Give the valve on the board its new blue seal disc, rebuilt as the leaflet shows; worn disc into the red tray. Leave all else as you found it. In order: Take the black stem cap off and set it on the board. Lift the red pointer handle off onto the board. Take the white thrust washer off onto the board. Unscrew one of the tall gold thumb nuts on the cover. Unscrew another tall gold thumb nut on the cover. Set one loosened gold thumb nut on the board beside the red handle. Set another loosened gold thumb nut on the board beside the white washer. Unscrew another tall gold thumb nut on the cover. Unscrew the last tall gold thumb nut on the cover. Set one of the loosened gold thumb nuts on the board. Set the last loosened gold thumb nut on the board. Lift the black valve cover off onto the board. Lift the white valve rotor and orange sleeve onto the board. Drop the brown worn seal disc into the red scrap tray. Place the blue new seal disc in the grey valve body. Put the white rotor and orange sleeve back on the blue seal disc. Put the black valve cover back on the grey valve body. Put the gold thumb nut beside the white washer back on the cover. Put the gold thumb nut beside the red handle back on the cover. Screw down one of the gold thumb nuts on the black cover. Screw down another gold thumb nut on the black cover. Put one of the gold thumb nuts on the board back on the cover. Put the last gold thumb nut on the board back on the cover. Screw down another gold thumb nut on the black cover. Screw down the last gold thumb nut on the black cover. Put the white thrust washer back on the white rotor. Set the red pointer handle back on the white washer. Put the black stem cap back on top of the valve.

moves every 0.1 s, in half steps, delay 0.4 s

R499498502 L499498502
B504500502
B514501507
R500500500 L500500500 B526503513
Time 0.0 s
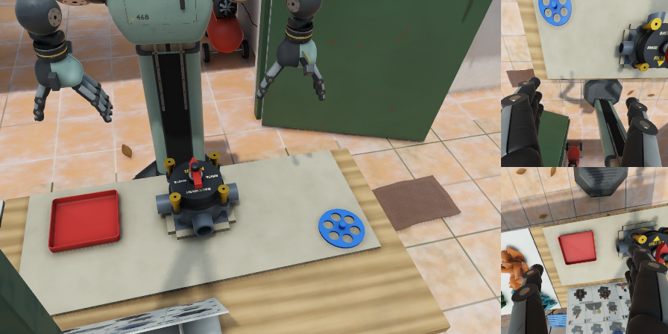C547 R408650434500600499599500515126t500425645i523574647m500574647r477574647e350574481 L532649460500600499401500485126t500576645i523426647m500426647r477426647e558568531

B536504518
B541505521
B540505520
B535504518
B523503512
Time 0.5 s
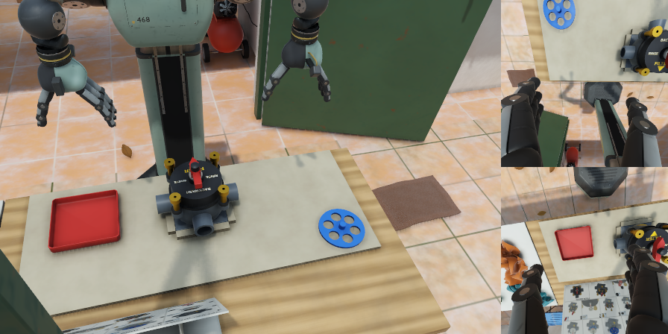C547 R413650426501600499598500518126t500425645i523574647m500574647r477574647e353574474 L536649456500600499402500483126t500576645i523426647m500426647r477426647e560568527

B510501506
hold
hold
hold
hold
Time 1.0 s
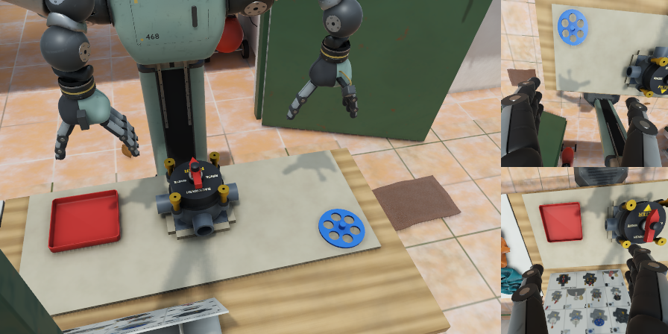C547 R429651406500600500597500524126t500425645i523574647m500574647r477574647e365574450 L550650444500600500403500476126t500576645i523426647m500426647r477426647e569568518

hold
hold
hold
hold
hold
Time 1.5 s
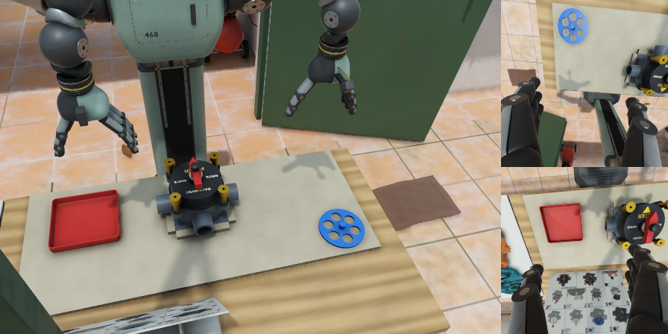C547 R428650408500600499597500524126t500425645i523574647m500574647r477574647e366574449 L549649445500600500403500476126t500576645i523426647m500426647r477426647e568568517

hold
L500500500
L503498503499498502500
L505496507499494502500
L508494509497492503500
